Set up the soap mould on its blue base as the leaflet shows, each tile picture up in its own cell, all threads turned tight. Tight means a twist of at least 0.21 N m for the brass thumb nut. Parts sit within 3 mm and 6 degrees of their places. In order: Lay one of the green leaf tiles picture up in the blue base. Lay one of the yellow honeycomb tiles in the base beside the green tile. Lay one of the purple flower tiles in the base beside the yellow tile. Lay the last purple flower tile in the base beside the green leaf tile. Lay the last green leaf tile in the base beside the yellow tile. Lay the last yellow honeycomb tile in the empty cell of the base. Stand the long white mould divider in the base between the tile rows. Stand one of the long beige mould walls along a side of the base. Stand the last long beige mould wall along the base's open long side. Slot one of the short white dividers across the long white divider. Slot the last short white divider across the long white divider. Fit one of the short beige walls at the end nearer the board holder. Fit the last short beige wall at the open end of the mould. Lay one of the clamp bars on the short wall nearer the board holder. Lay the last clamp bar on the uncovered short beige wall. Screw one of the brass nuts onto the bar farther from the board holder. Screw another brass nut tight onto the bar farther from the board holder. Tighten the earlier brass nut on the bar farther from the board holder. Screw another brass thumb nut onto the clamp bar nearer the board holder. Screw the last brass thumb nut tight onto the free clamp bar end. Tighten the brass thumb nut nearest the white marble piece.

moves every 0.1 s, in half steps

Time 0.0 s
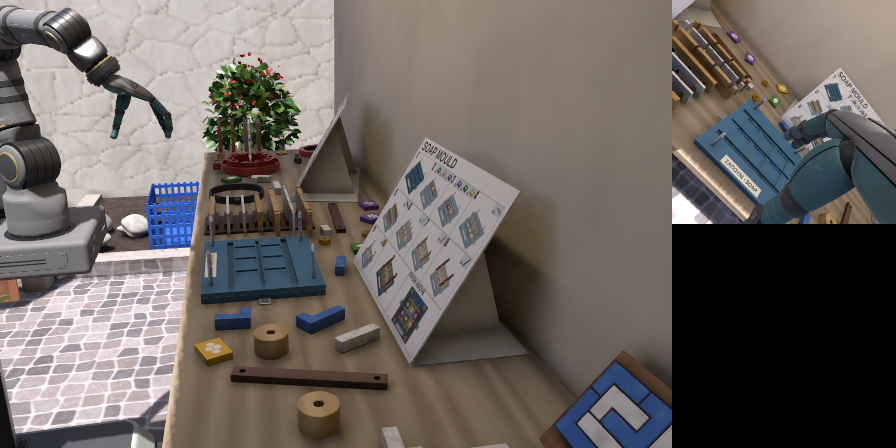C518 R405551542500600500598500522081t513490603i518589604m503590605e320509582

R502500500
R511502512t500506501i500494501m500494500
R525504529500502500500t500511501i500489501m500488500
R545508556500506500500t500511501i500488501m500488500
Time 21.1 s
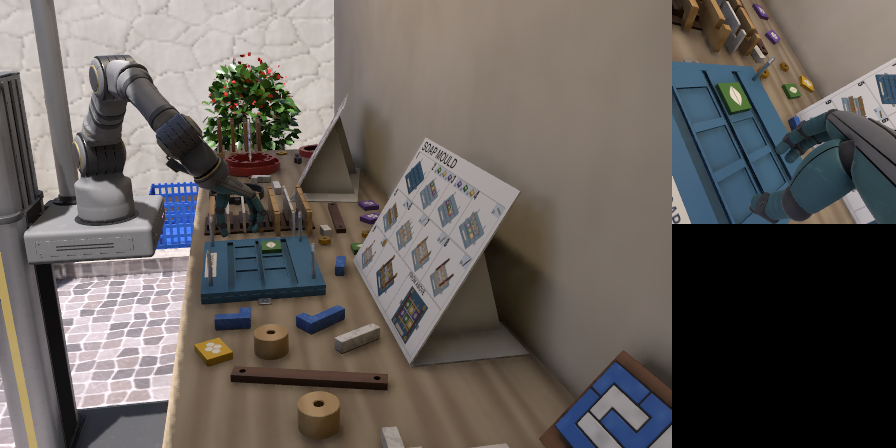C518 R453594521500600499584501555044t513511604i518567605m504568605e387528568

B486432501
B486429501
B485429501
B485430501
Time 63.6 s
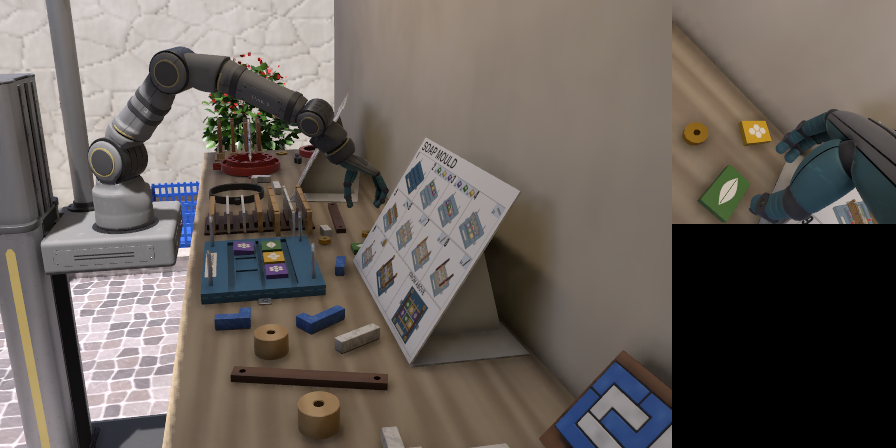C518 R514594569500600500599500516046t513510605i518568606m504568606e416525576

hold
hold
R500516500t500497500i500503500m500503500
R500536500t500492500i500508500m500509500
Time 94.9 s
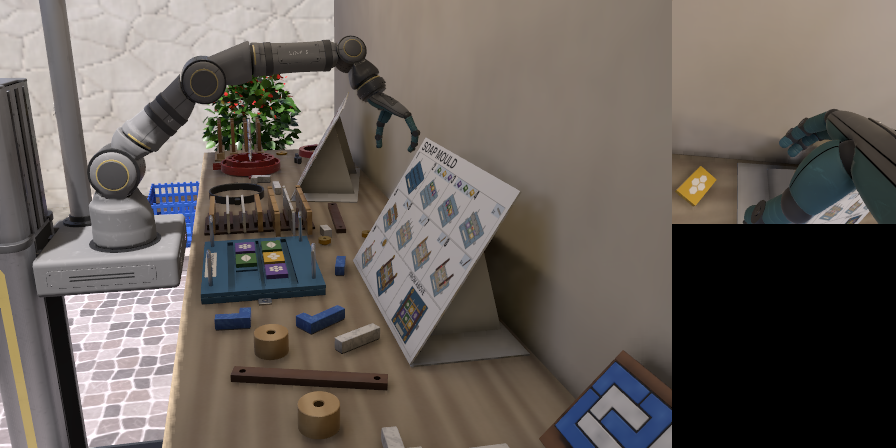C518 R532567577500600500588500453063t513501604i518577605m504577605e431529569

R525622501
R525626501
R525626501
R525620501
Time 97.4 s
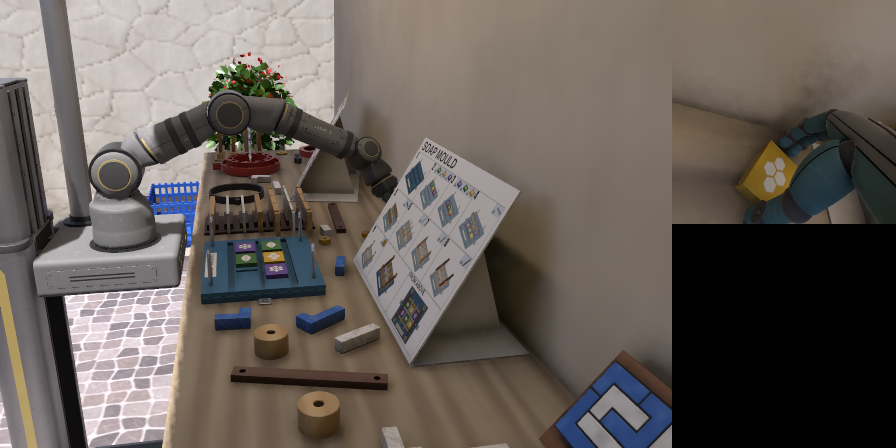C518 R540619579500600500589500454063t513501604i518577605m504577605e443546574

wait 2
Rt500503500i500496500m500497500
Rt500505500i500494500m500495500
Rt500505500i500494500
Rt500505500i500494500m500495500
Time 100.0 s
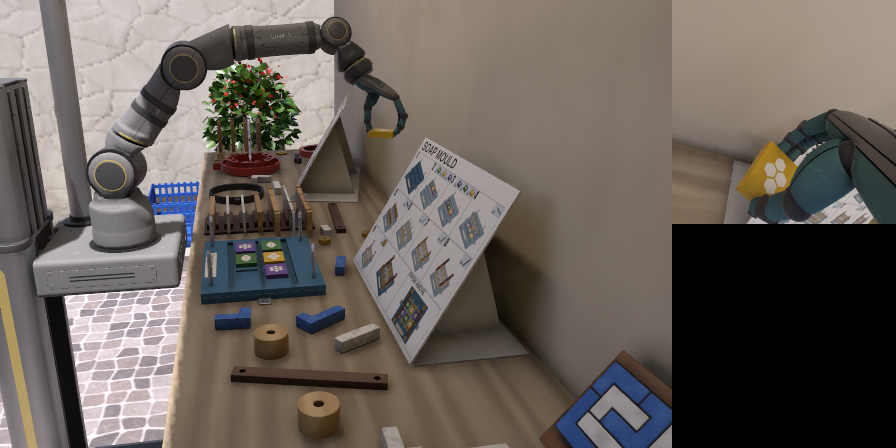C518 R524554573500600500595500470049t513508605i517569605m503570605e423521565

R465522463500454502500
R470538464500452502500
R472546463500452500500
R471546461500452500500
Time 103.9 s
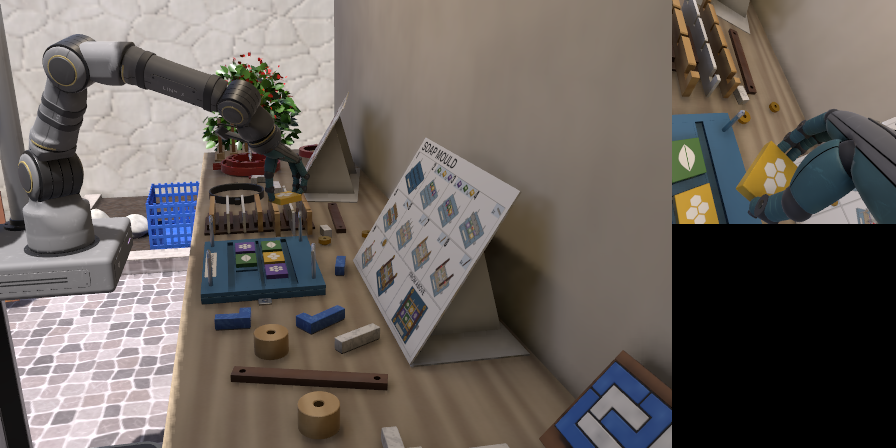C518 R473583543500600500571501570049t513508605i517569605m503570605e381519535

R472546463500454500500
R472546463500452500500
R472546463500452500500
R472546463500452502500
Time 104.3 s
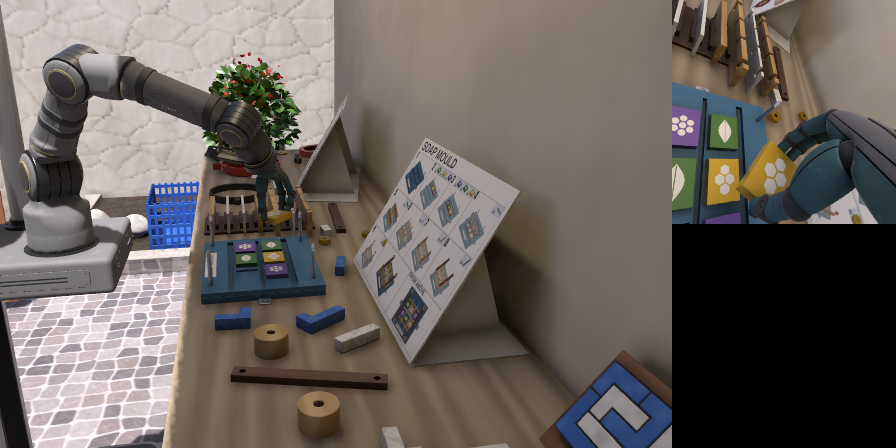C518 R468591537500600500549500587049t513508605i517569605m503570605e384523528

R472546465500452502500
R472546465500452502500
R472546465500452500500
R472546463500452500500
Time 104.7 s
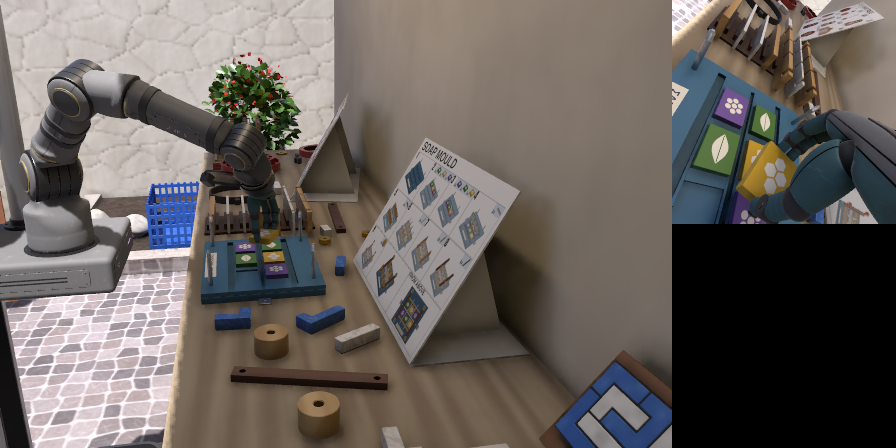C518 R463599531500600500522500598049t513508605i517569605m503570605e388530522

R472546463500454500500
R472544465500454500500
R475542469500458500500
R480534474500464500500
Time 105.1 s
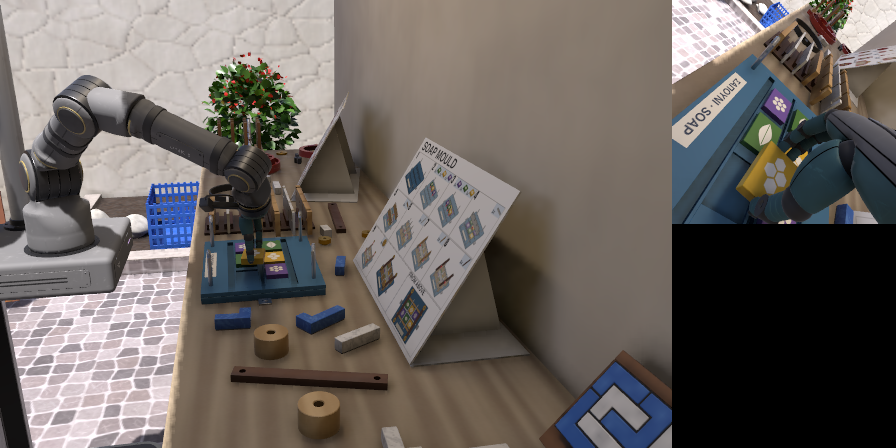C518 R458607525500600500494500600049t513508605i517569605m503570605e391536518

R484524481500474500500
R492514490
hold
hold
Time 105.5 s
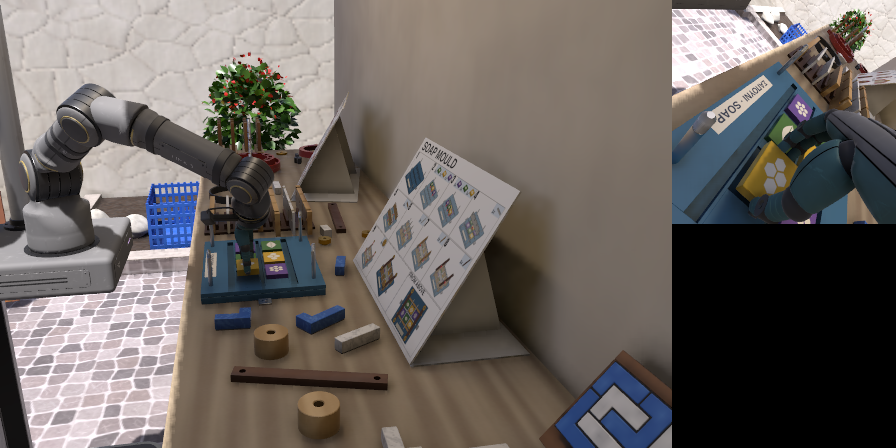C518 R456610522500600500482500598049t513508605i517569605m503570605e393539516

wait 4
R500500502
hold
hold
hold
R498500502498500502500
R497504505
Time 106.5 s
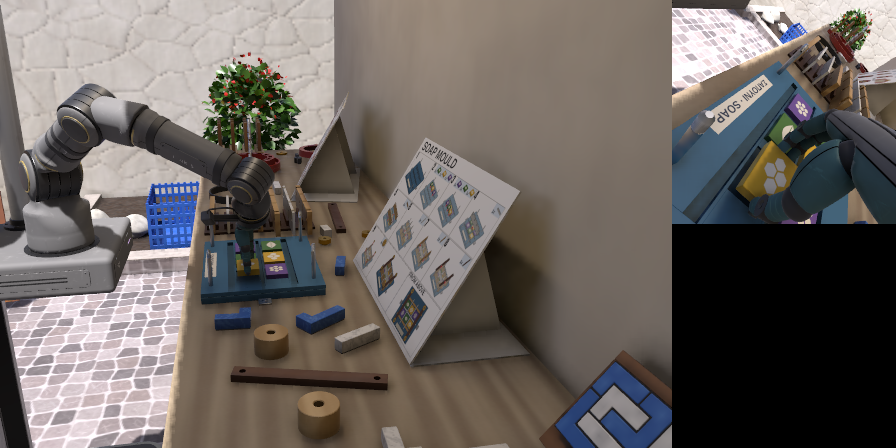C518 R456610522500600500483500598049t513508605i517569605m503570605e393539517

R499508504
R500510502500500502500
R500512500
R500510500
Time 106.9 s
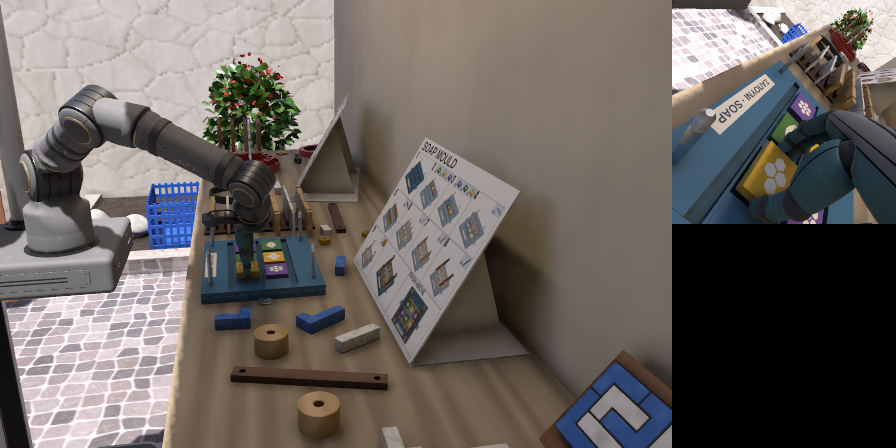C518 R456612523498600500483500598049t513508605i517569605m503570605e393540517

R500510500
R500510500
R500510500
R500508502i501486498m500494499
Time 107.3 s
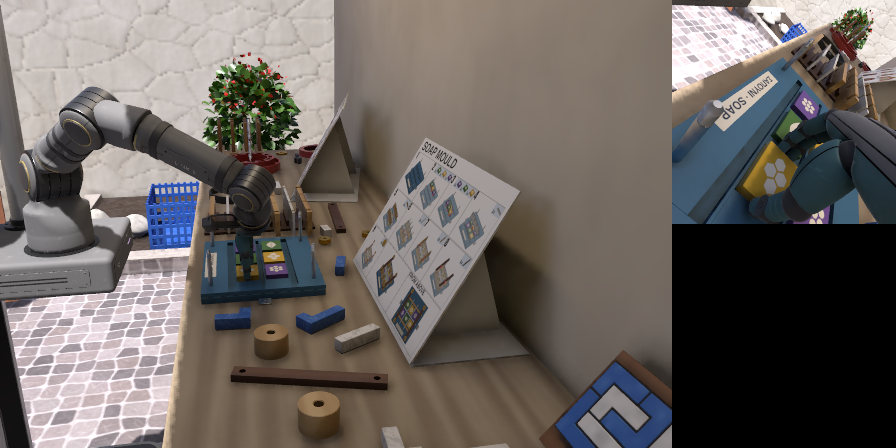C518 R456614523499600500483500598049t513508605i517569605m503569605e394541516

hold
R500500500
hold
hold
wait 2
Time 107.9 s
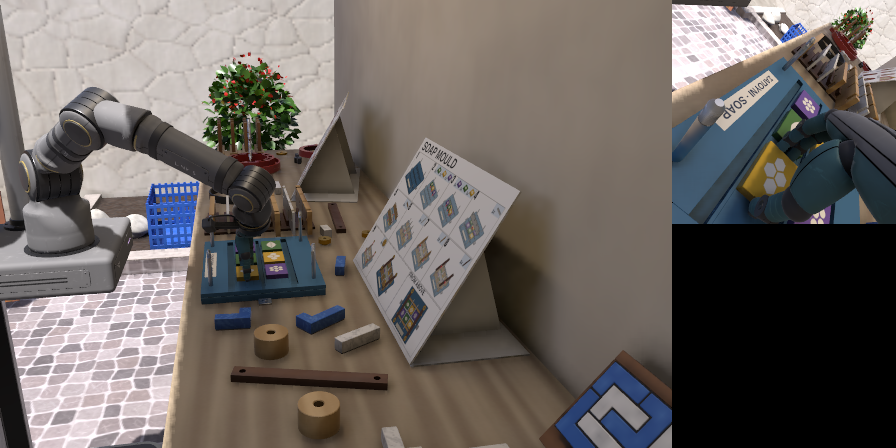C518 R456614523499600500483500598049t513507605i519569605m503570605e394541516

hold
R500500502t501514499i500491499m500496500
Rt500503500i500498500m500499500
Rt500499500i500501500m500501500
Rt500499500i500502500m500502500
Rt500499500i500502500m500503500
Rt500499500i500502500
R500492502m500503500
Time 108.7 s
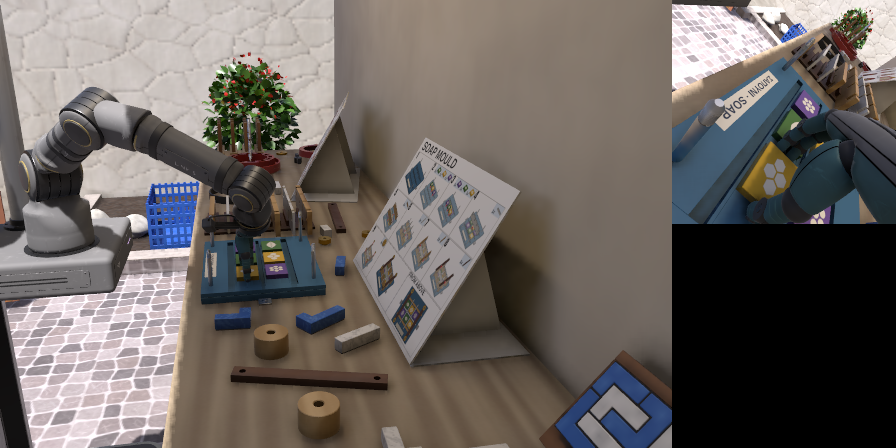C518 R456614523499600500483500598054t512504605i519571605m503570605e394541516

R500472502m500504500
R501446506500502500500
R504418520500510500500t500501500i500502500
R507410541500520500500
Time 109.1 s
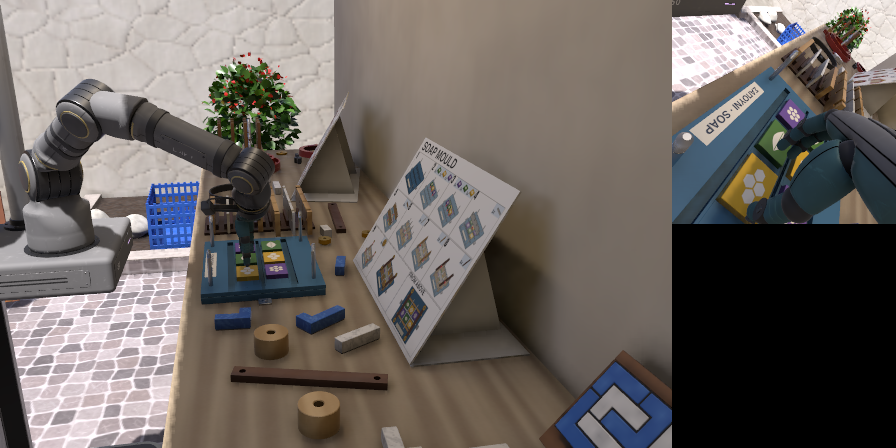C518 R456604525499600500486500599056t512504605i519573605m503574605e392537518

R511428569500532500500i499501500
R511460590500540500500m500499500
R514482601500546500500
R514492603500548500500
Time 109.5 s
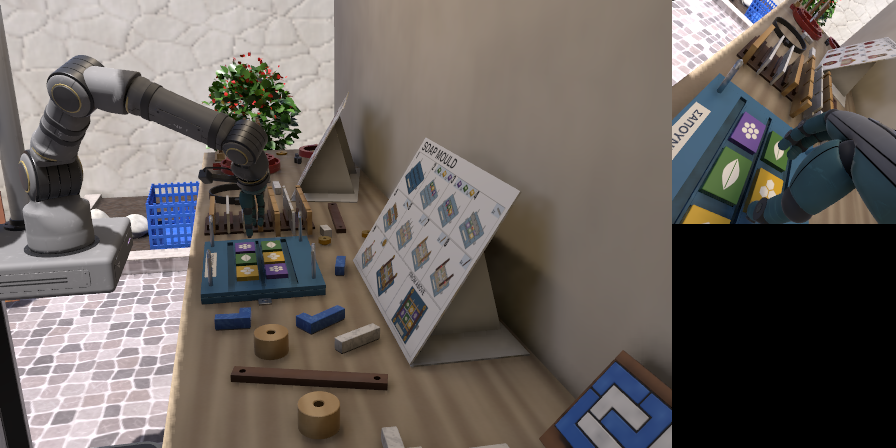C518 R458597540499600500509500600056t512505605i518573605m503573605e387527524

R516494603500548498500
R516494601500548498500
R514494601500548498500
R514494603500548500500
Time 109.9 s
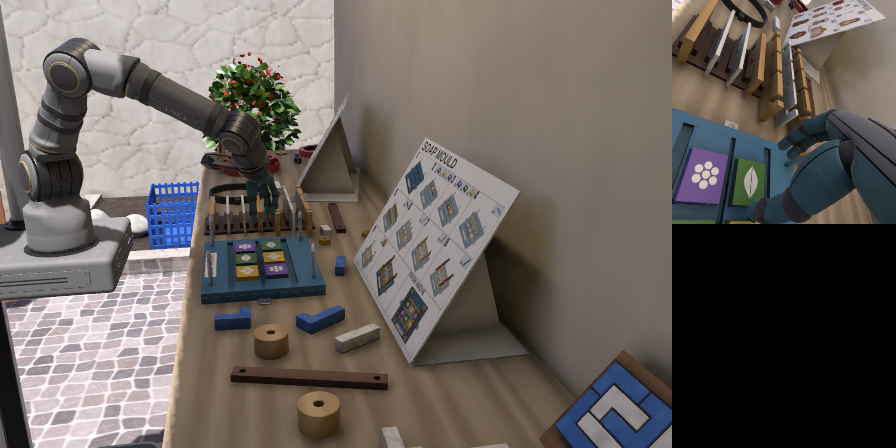C518 R461596557499600500538501593055t512505605i518573605m503573605e382520532

R514494603500548500500
R516494603502548498500
R516494601502548498500
R514494601500548498500
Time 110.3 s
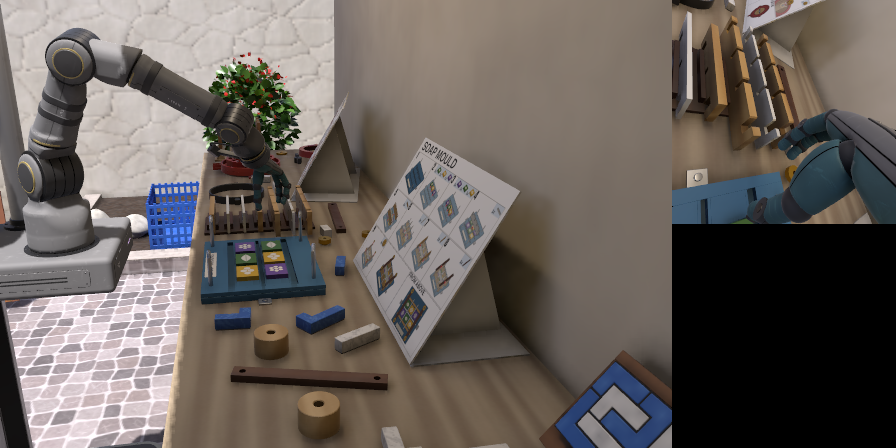C518 R463595575499600500563500578055t512505605i518573605m503573605e379516542

R516494601500548500500
R516494601500548500500
R516494601500548500500
R514492603500548498500
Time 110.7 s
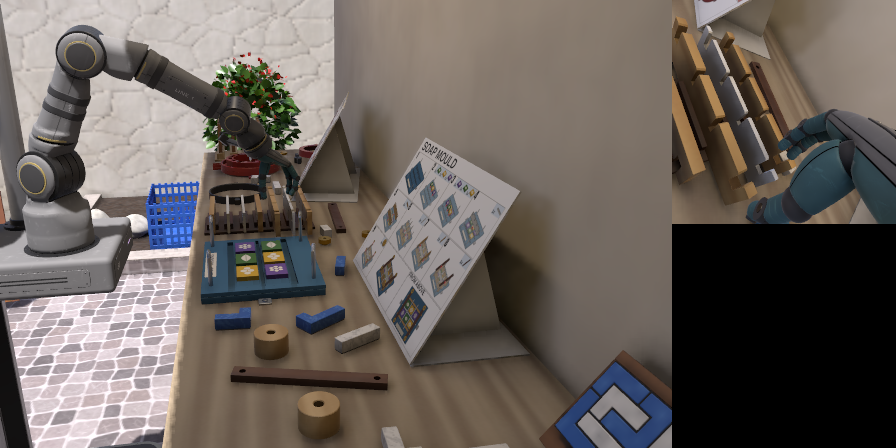C518 R465595593499600499582501557055t512505605i518573605m503573605e379514552

R514492603502548498500
R514492603502548498500
R514494601502546500500
R514494593500544498500
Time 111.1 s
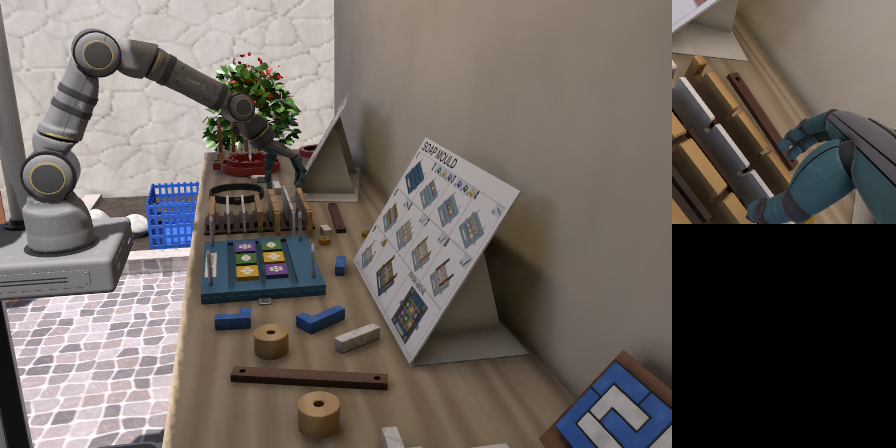C518 R468593611499600500595501532055t512505605i518573605m503573605e380515565

R510494574500536498500
R507496552500526498500
R504498526
hold
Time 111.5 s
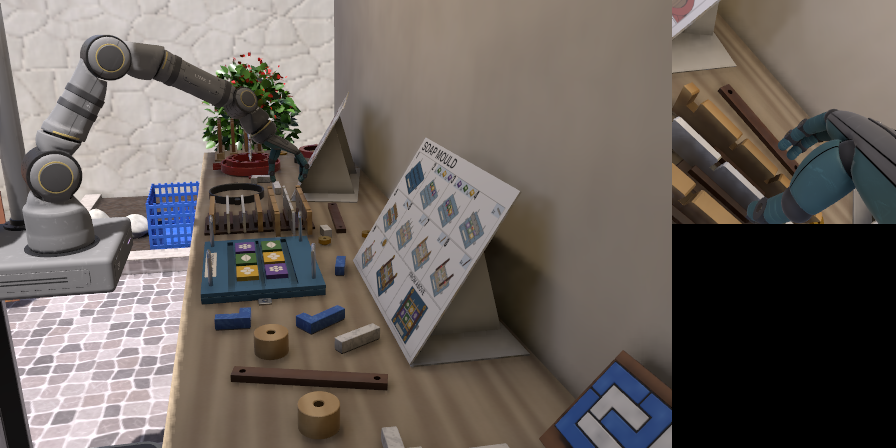C518 R469593619500600499598500518055t512505605i518573605m503573605e381518573

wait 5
R500500498
hold
hold
hold
Rt500503500i500496500m500496500
Rt500509500i500490500m500490500
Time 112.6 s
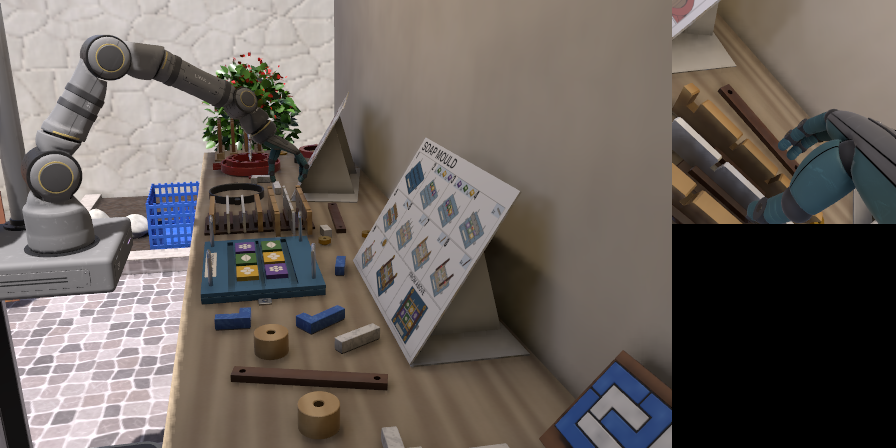C518 R469593619500600500598500518054t512505605i518572605m503572605e381518574

Rt500511500i500488500m500488500
Rt500511500i500488500m500488500
Rt500510500i500488500m500488500
Rt500510500i500495500m500495500
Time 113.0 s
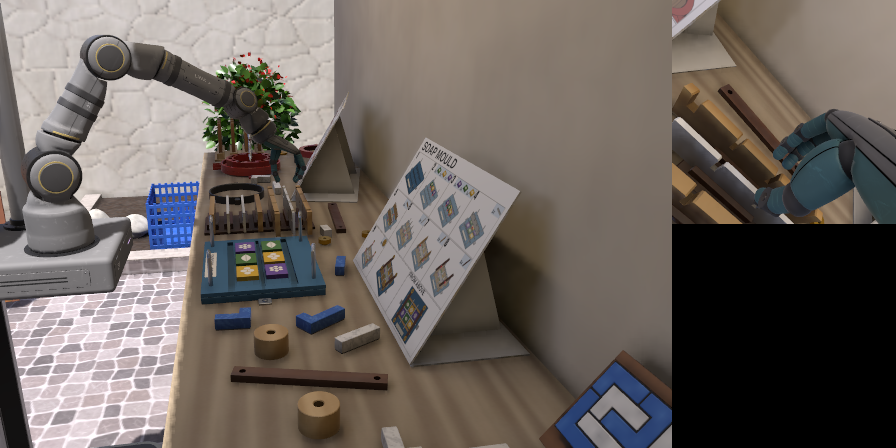C518 R469593619500600500598500518028t513518605i518558605m503558605e381518574

Rt500504500i500495500m500495500
Rt500505500m500498500
Rt500504498i500496499m500498499
Rt500501500i500499500m500499500
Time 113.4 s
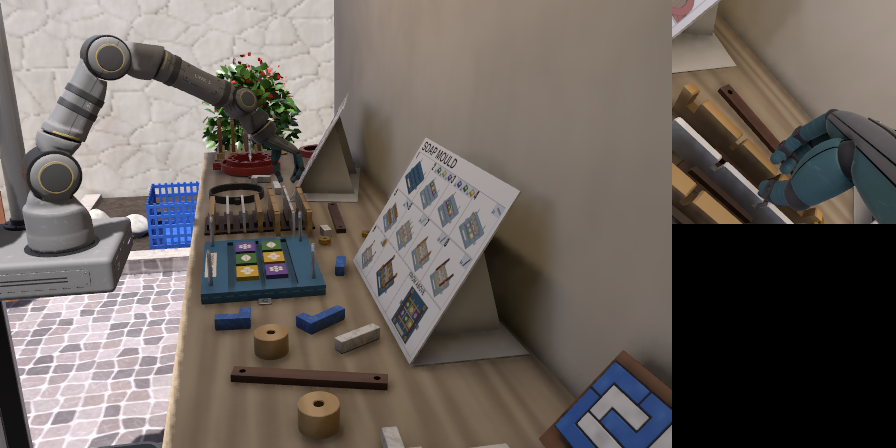C518 R469593619500600500598500518016t513524605i518553605m503553605e381518574

R502504498t500504499i500498499m500498499
R502520498t501511497i500493498m500496499
R502540500502500500500t500500501i500501500m500501500
R502560500t500497501m500502501
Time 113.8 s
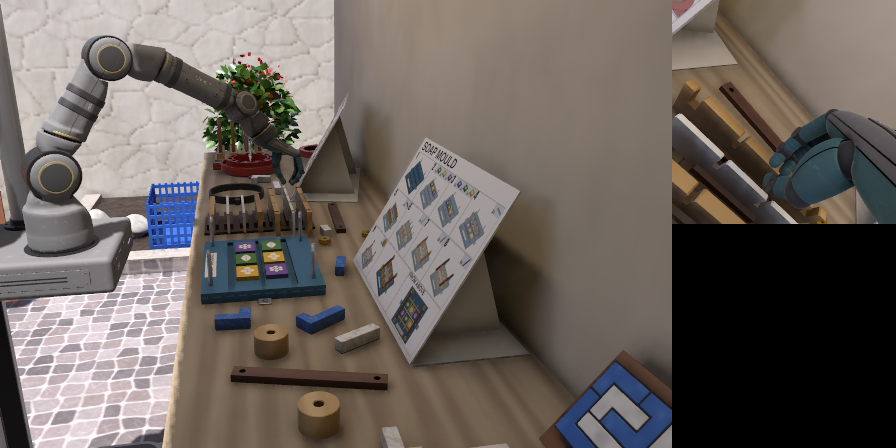C518 R469596619500600500598500518006t513531603i518549604m503551604e382518574

R502568500
R502562500
R502546500
R500524500
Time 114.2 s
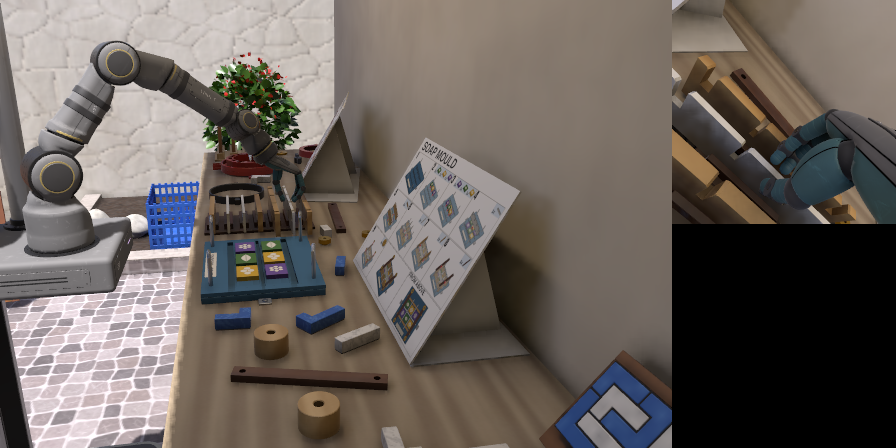C518 R469607620500600500598500518015t513525604i518553605m503553605e385521578

hold
hold
R502500498
hold
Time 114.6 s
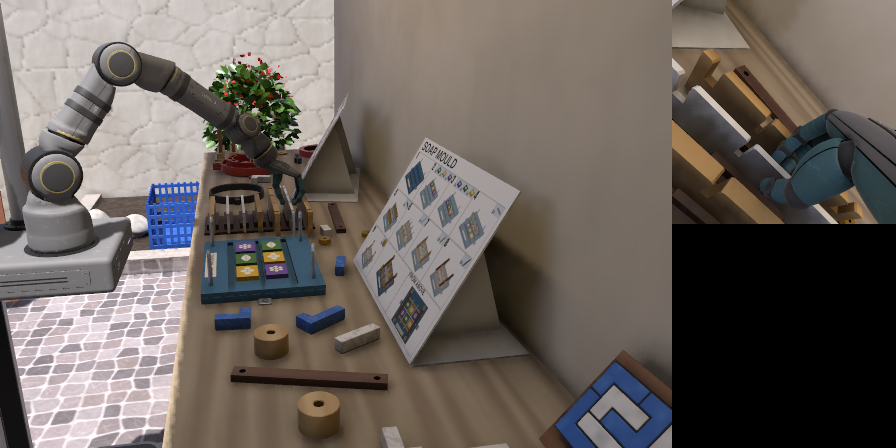C518 R469608619500600500598500518015t513525604i518553605m503553605e385521578

Rt500508500i500493500m500492500
hold
Ri500493500
Ri500497500
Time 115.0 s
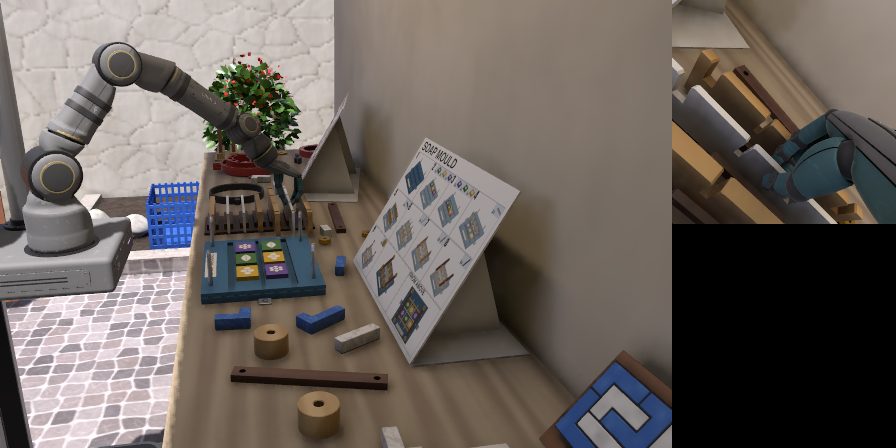C518 R469608619500600500598500518004t513531605i518547605m503547606e385522578

Rt500504499i500497500m500497499
Rt500506498i500496499m501496498
Rt500508497i500495499m501496497
Rt500510497m501495497
Rt500511497i499495499m500495497
Rt500513496i499495498
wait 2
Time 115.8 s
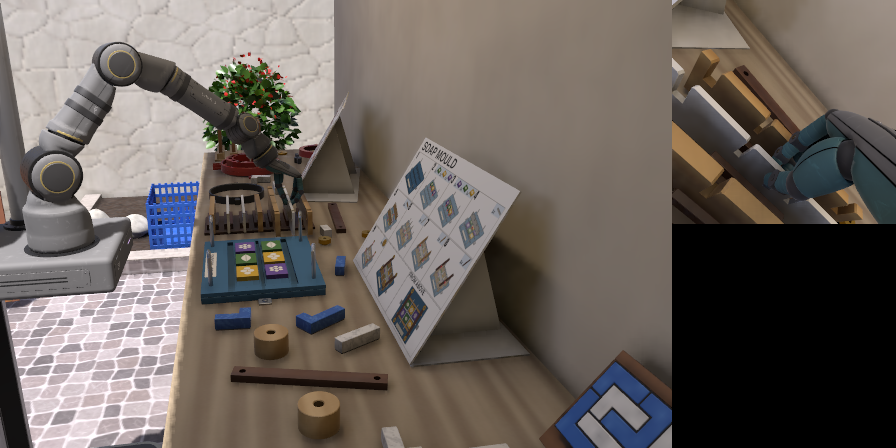C518 R469608619500600500598500518001t512532605i518546606m504546605e385522578

R500478498
R500452498
R500414492
R498394480
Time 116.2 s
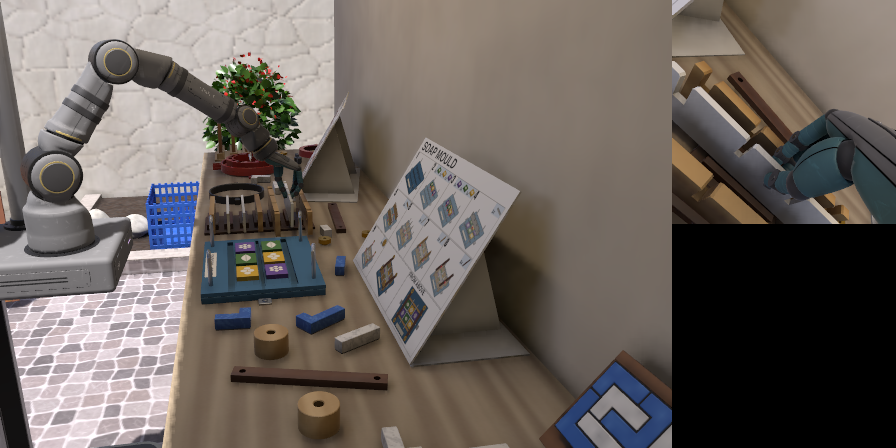C518 R469602619500600500598500518001t512532605i518547606m504546605e383520576

R495400448
R489426412
R487460382
R484482368
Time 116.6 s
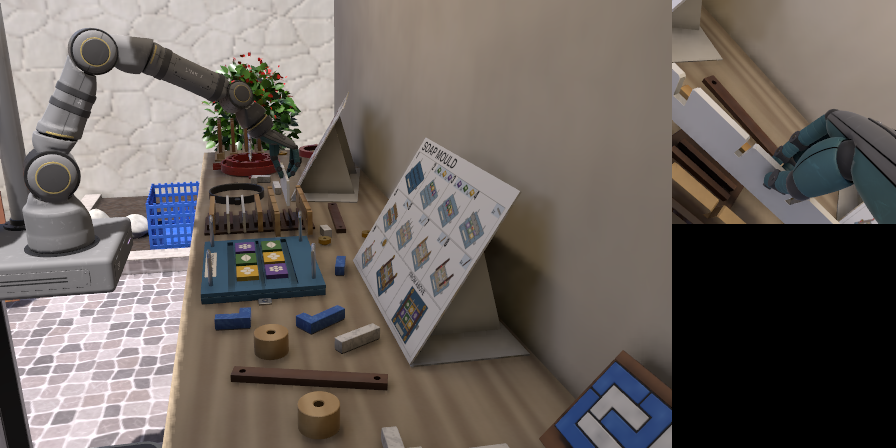C518 R468587607501600501598499518001t512532605i518547606m504546605e376514567

R485496364
R484500362
R484500362
R484500362
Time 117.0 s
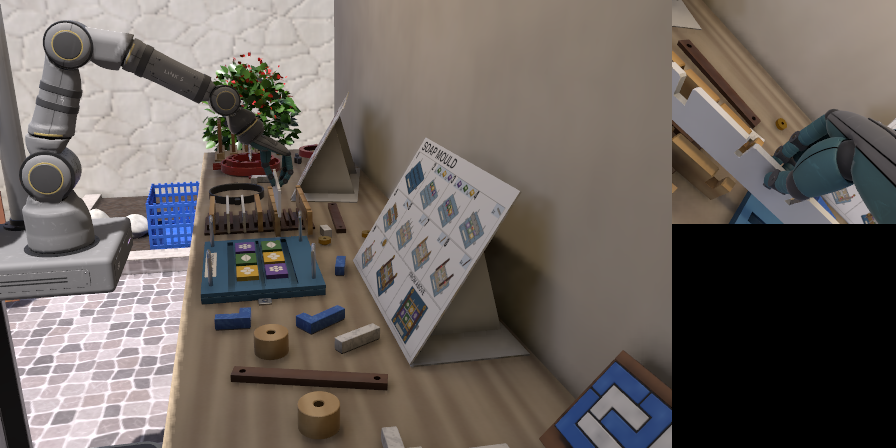C518 R465587583501600501598499518001t512532605i518547606m504546605e369511559

R484500362498500502500
R484500362
R484500362
R485504366
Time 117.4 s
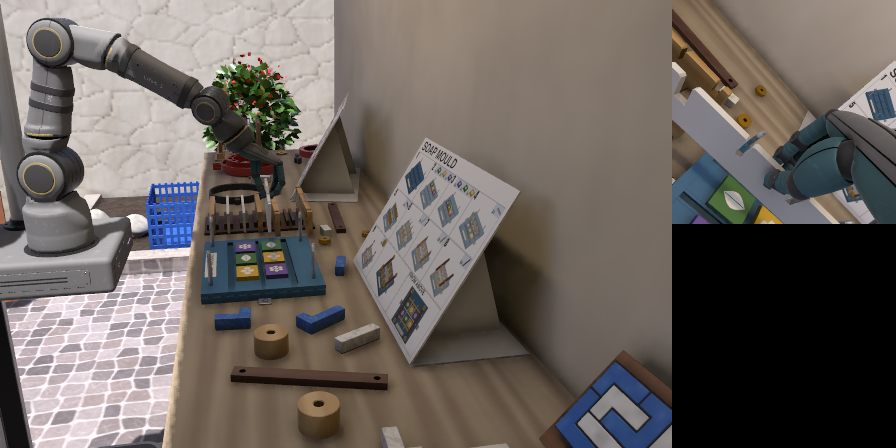C518 R462587559500600501598500518001t512532605i518547606m504546605e365510555

R486522380
R489542400
R492554434
R497552466498500500500
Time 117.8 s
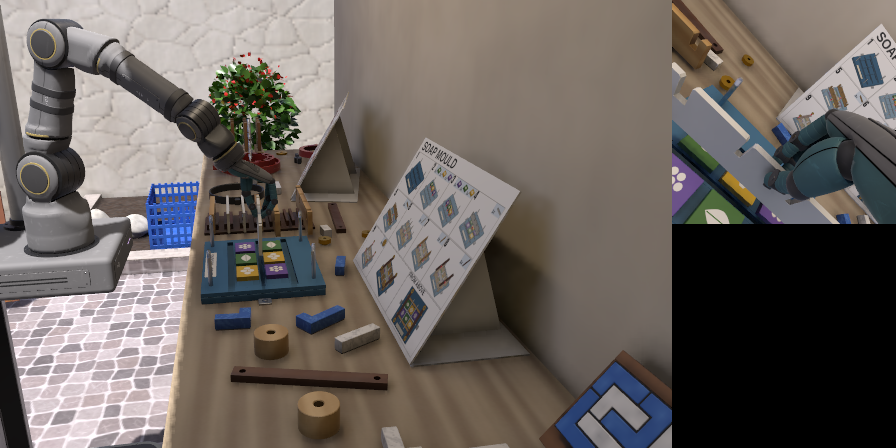C518 R460593541500600501598500518001t512532605i518547606m504546605e368510552

R499536488
hold
hold
R500500502
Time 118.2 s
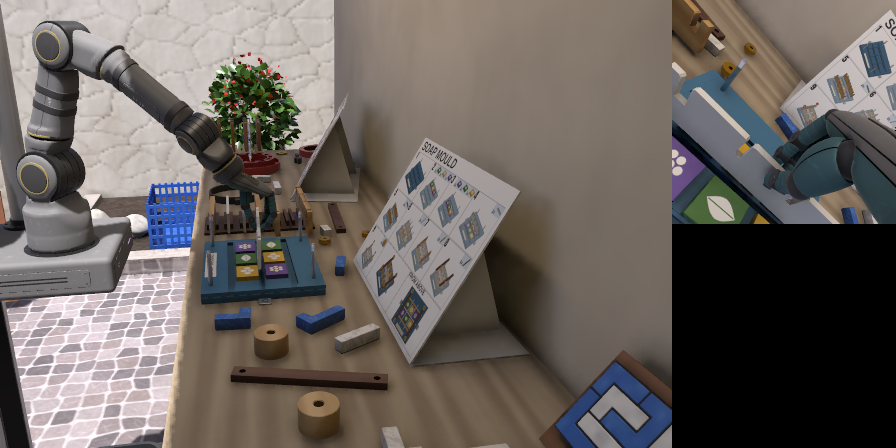C518 R460597540500600500598500518001t512532605i518547606m504546605e370511551

hold
hold
R500504500503498497500
R500510500507496496500
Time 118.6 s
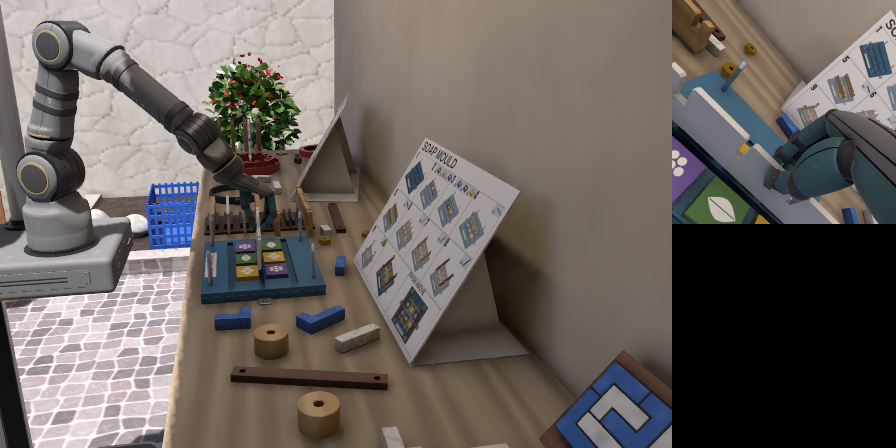C518 R460597540500600500598500518001t512532605i518547606m504546605e370511551

R500520500509494496500
R502524500509494496500
R502526500
R500526500
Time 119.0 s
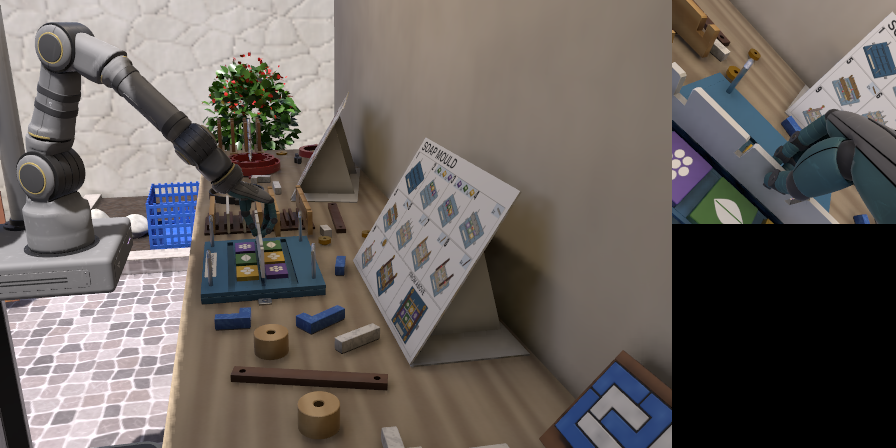C518 R460601540502600505598497521001t512532605i518547606m504546605e373512549

hold
R500510500
hold
hold
